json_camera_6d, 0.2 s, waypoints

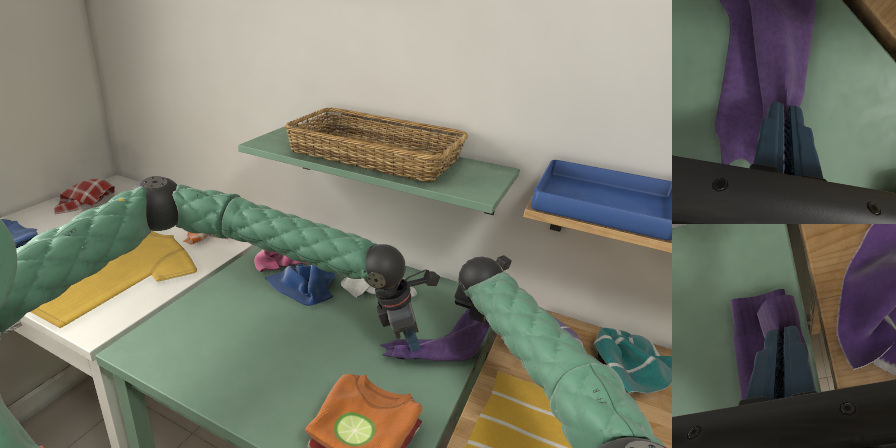R 344 211 1155, 27 49 83, 86 26 -43, 4. L 166 254 1060, 36 82 44, 3 46 -89, 4. Base. Camera 1558, 3 -89 -46
{"right": {"position": [0.344, 0.211, 1.155], "rotation": [0.425, -0.832, 0.357, 0.864, 0.256, -0.433], "gripper": 0.004}, "left": {"position": [0.166, 0.254, 1.060], "rotation": [0.933, -0.331, -0.138, 0.033, 0.463, -0.886], "gripper": 0.004}, "base": [0.000, 0.000, 0.000]}

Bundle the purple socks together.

{"right": {"position": [0.339, 0.213, 1.169], "rotation": [0.430, -0.821, 0.375, 0.865, 0.256, -0.432], "gripper": 0.006}, "left": {"position": [0.162, 0.257, 1.074], "rotation": [0.933, -0.330, -0.144, 0.029, 0.467, -0.884], "gripper": 0.006}, "base": [0.000, 0.000, 0.000]}
